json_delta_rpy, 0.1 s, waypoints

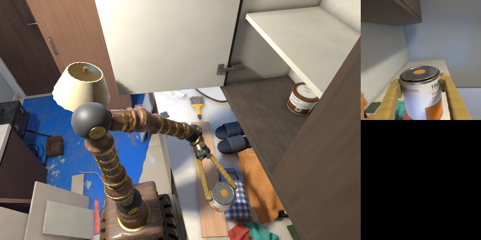R 473 -179 310, 18 -95 -25, -98 -18 -1, 104. Camera 177 -566 1325, 16 64 -75, 97 -23 1

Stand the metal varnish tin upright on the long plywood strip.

{"arm": {"position": {"x": -1.6, "y": 1.3, "z": -31.6}, "rotation": {"roll": 0.7, "pitch": 0.3, "yaw": -4.1}, "grip": 0.61}}
